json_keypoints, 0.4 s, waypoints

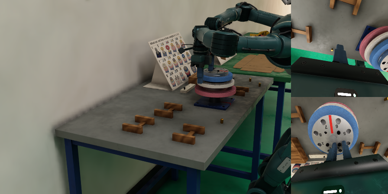R 412 53 184, 1 0 -100, -18 98 0, 17. L 394 245 172, 0 1 -100, 1 -100 -1, 0. Base. Camera -165 1730 620, 47 -83 -31, -88 -48 -3
{"right": {"points": [410.9, 52.7, 304.2, 415.6, 34.4, 184.2, 408.8, 71.2, 184.2]}, "left": {"points": [394.2, 244.4, 292.1, 393.8, 235.0, 172.0, 393.7, 255.0, 172.1]}, "base": [0.0, 0.0, 0.000]}

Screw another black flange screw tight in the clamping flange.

{"right": {"points": [411.3, 52.0, 304.4, 425.3, 39.3, 184.4, 399.1, 66.1, 184.4]}, "left": {"points": [394.3, 244.1, 292.1, 393.9, 234.2, 172.1, 393.7, 255.4, 172.2]}, "base": [0.0, 0.2, 0.000]}
